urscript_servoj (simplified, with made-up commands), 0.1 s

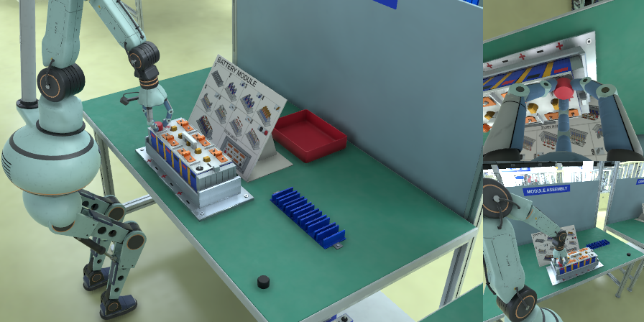R joints 57 -2 133 19 41 -116, 182 -268 142, 9 -2 -100, 70 71 4, 25, tips 0 -19 145, 17 11 145, -18 11 146. Torso joints 206. Base. Camera -514 -1859 1153, 45 70 -56, 84 -54 0
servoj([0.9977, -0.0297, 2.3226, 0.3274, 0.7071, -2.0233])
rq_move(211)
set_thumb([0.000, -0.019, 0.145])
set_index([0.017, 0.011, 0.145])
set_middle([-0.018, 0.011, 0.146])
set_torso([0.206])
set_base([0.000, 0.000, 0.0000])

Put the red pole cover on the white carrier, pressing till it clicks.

servoj([0.9930, -0.0099, 2.3325, 0.3378, 0.6775, -2.0329])
rq_move(238)
set_thumb([0.000, 0.009, 0.128])
set_index([-0.016, -0.010, 0.119])
set_middle([0.019, -0.011, 0.115])
